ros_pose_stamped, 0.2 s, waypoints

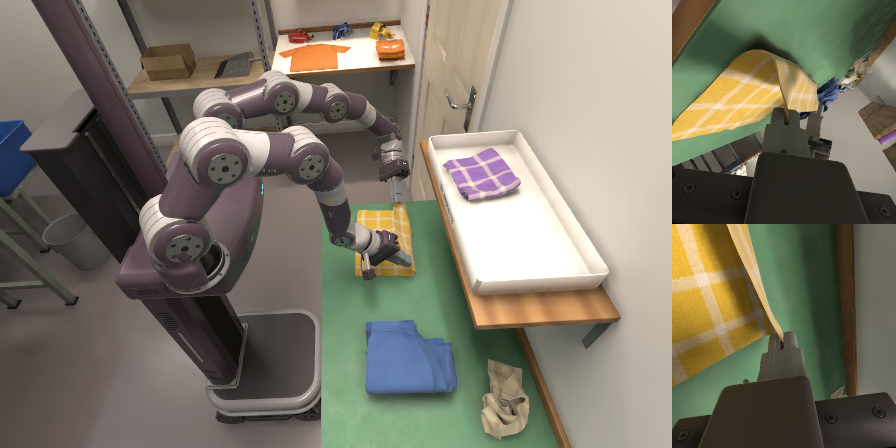R 516 -12 825, 75 4 -66, 66 -4 75, 2. L 522 225 830, 1 -85 -52, 60 -41 69, 2. Base. Camera 371 -630 1653, -4 68 -73, 100 -2 -7
right_pose: {position: {x: 0.5161, y: -0.0125, z: 0.8250}, orientation: {x: 0.652, y: 0.637, z: 0.308, w: 0.273}}
right_gripper: {position: 0.0019}
left_pose: {position: {x: 0.5219, y: 0.2246, z: 0.8296}, orientation: {x: 0.827, y: 0.276, z: -0.150, w: 0.466}}
left_gripper: {position: 0.0019}
base: {forward: 0.0000, left: 0.0000, turn_left: 0.000}

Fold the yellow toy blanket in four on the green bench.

right_pose: {position: {x: 0.5160, y: -0.0126, z: 0.8245}, orientation: {x: 0.652, y: 0.637, z: 0.308, w: 0.273}}
right_gripper: {position: 0.0030}
left_pose: {position: {x: 0.5217, y: 0.2244, z: 0.8290}, orientation: {x: 0.828, y: 0.275, z: -0.150, w: 0.466}}
left_gripper: {position: 0.0000}
base: {forward: 0.0000, left: 0.0001, turn_left: 0.000}
